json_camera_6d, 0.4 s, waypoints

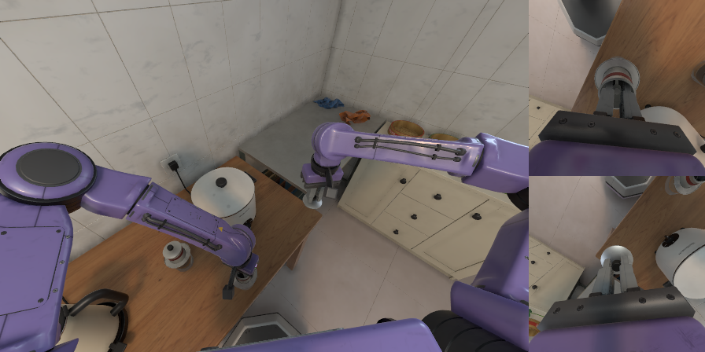R 151 62 563, 0 67 74, -99 9 -8, 16. L -68 302 594, 0 67 74, -92 -29 26, 16. Base. Camera 1521, 0 -67 -74
{"right": {"position": [0.151, 0.062, 0.563], "rotation": [0.125, 0.735, -0.667, -0.992, 0.094, -0.083], "gripper": 0.016}, "left": {"position": [-0.068, 0.302, 0.594], "rotation": [-0.386, 0.682, -0.621, -0.922, -0.288, 0.258], "gripper": 0.016}, "base": [0.000, 0.000, 0.000]}

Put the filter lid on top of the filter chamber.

{"right": {"position": [0.134, 0.071, 0.562], "rotation": [0.125, 0.735, -0.667, -0.992, 0.094, -0.083], "gripper": 0.009}, "left": {"position": [-0.068, 0.292, 0.582], "rotation": [-0.387, 0.683, -0.620, -0.922, -0.289, 0.257], "gripper": 0.016}, "base": [0.000, 0.000, 0.000]}
